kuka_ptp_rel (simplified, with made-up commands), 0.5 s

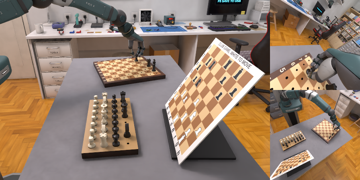R joints -37 61 53 28 0, 667 470 906, 0 0 -100, 80 60 0, 19, tips 16 30 124, 24 64 125, 7 64 125. Torso joints 615. Camera 675 -660 1274, -1 89 -46, 100 1 0

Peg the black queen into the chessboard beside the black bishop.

PTP_REL {A1 0.54, A2 -5.23, A3 0.78, A4 4.39, A5 -0.03}
GRIP(21.2)
SET_thumb({thumb_x -0.1, thumb_y -1.3, thumb_z -0.1})
SET_index({index_x 0.0, index_y 2.1, index_z 0.0})
